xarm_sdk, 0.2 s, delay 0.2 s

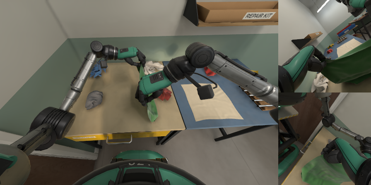R 318 -29 989, -2 8 -100, -9 99 9, 0, tips 12 54 119, 21 54 125, 3 56 126, -13 48 122, -28 50 110. L 548 -11 989, 9 -57 -81, -14 80 -58, 0, tips 11 -48 121, 17 -58 126, 4 -57 126, -12 -49 122, -28 -51 109. Base. Head 0 46. Camera 128 0 1300, 61 0 -79, 0 -100 0
right.set_servo_cartesian([318.0, -29.1, 988.7, 175.1, -0.5, -174.6])
right.set_gripper_position(0)
right.move_thumb(12.5, 53.9, 119.2)
right.move_index(20.9, 53.9, 125.4)
right.move_middle(3.1, 56.2, 126.1)
right.move_ring(-12.7, 48.4, 121.7)
right.move_little(-27.8, 50.5, 109.5)
left.set_servo_cartesian([548.0, -11.3, 989.3, -144.6, -0.6, -170.7])
left.set_gripper_position(0)
left.move_thumb(10.5, -47.6, 121.0)
left.move_index(16.7, -57.8, 126.0)
left.move_middle(3.6, -57.0, 125.8)
left.move_ring(-12.5, -49.2, 121.6)
left.move_little(-27.9, -51.4, 109.2)
base.move(0.0, 0.0, 0.0)
head.move(0.0, 46.0)

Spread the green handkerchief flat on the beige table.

right.set_servo_cartesian([316.2, 11.2, 944.5, 178.4, 0.0, -174.6])
right.move_thumb(18.2, 68.5, 110.8)
right.move_index(19.6, 37.8, 118.3)
right.move_middle(4.5, 46.9, 121.3)
right.move_ring(-12.7, 48.3, 121.8)
right.move_little(-27.8, 50.4, 109.5)
left.set_servo_cartesian([546.1, 29.0, 943.2, -145.1, -0.5, -170.7])
left.set_gripper_position(1)
left.move_thumb(18.0, -68.7, 110.5)
left.move_index(19.3, -37.6, 117.9)
left.move_middle(4.5, -47.2, 120.9)
left.move_little(-27.8, -51.4, 109.2)
base.move(0.1, 0.0, 0.0)
